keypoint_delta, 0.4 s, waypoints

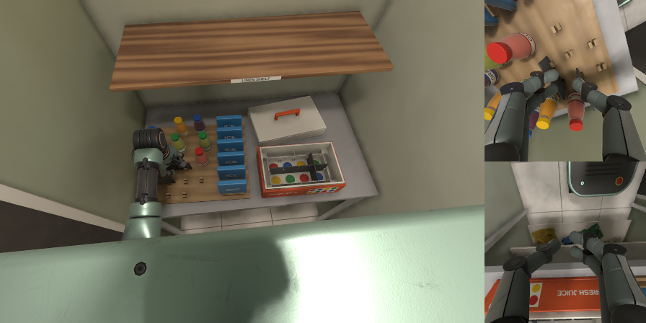R 223 832 92, -2 99 15, -99 0 -10, 12, tips 0 -15 146, 12 14 147, -12 14 147. L -262 734 337, 0 99 10, -46 9 -88, 19, tips 0 18 145, 12 -17 146, -12 -18 147. Base. Camera 1686, 0 90 44, 100 0 0

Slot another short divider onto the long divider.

R499500500496500499505500500t500500500i500500500m500500500 L442562494515502495482499512t500500500i500500500m500500500 B500500500
